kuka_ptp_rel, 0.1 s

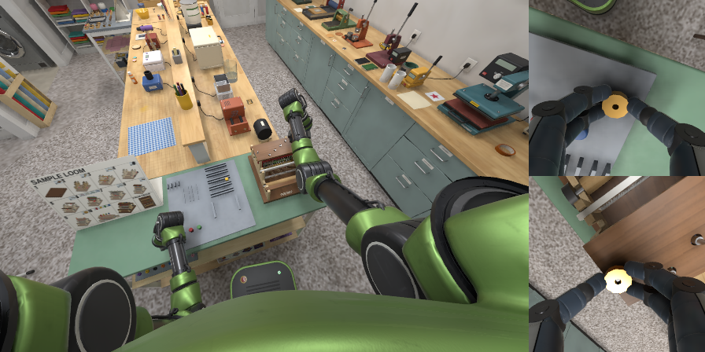R joints 0 43 61 -40 -113 -84, 687 -285 223, 1 2 -100, 32 95 2, 16, tips 0 -18 145, 12 16 145, -12 15 145. L joints 16 -15 106 -40 -95 -85, 330 366 25, 1 0 -100, -39 92 0, 17, tips 0 18 145, 12 -14 146, -12 -18 147. Torso joints 768. Base. Camera 102 -12 899, 51 -9 -85, -17 -99 0

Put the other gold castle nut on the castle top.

R: GRIP(1.8)
L: PTP_REL {A1 -1.07, A2 0.20, A3 1.79, A4 -0.33, A5 -1.62, A6 -1.95}
L: GRIP(2.1)
